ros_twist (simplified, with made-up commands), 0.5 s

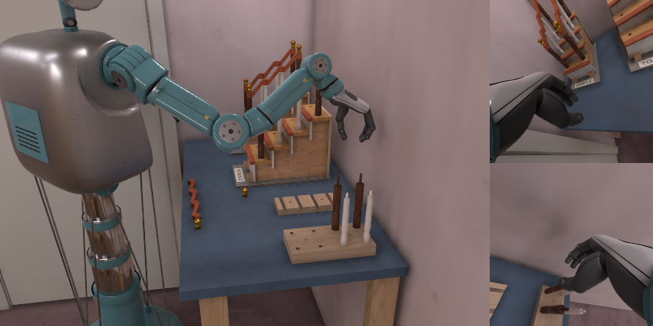R 391 -696 1163, 3 0 -100, 41 -91 2, 31, tips 15 24 124, 24 70 125, 6 70 125. L 461 61 1061, 6 -2 -100, -96 26 -6, 25, tips 15 -27 124, 24 -66 125, 6 -67 125. Base. Camera -644 -1141 1597, 71 57 -42, 61 -79 -4

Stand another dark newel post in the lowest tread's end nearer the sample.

right_twist: {linear: {x: -0.077, y: -0.087, z: -0.121}, angular: {x: 0.02, y: 0.03, z: -0.16}}
right_gripper: {position: 0.031}
right_thumb: {thumb_x: 0.000, thumb_y: 0.000, thumb_z: 0.000}
right_index: {index_x: 0.000, index_y: 0.000, index_z: 0.000}
right_middle: {middle_x: 0.000, middle_y: 0.000, middle_z: 0.000}
left_twist: {linear: {x: 0.000, y: 0.000, z: 0.000}, angular: {x: 0.00, y: 0.00, z: 0.00}}
left_gripper: {position: 0.025}
left_thumb: {thumb_x: 0.000, thumb_y: 0.000, thumb_z: 0.000}
left_index: {index_x: 0.000, index_y: 0.000, index_z: 0.000}
left_middle: {middle_x: 0.000, middle_y: 0.000, middle_z: 0.000}
cmd_vel: {linear: {x: 0.000, y: 0.000}, angular: {z: 0.000}}
